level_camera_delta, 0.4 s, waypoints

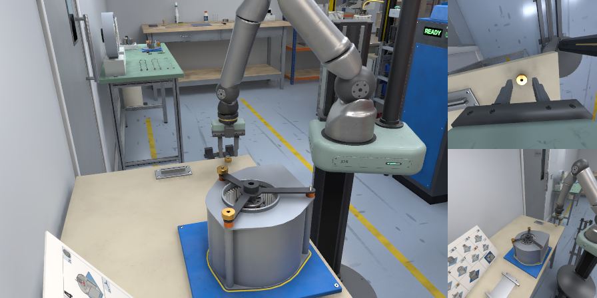R 5 549 1151, -1 100 0, 99 0 10, 42. Base. Camera 586, -1 42 91, 100 2 0

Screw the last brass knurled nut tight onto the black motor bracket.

R499521499 B500500500
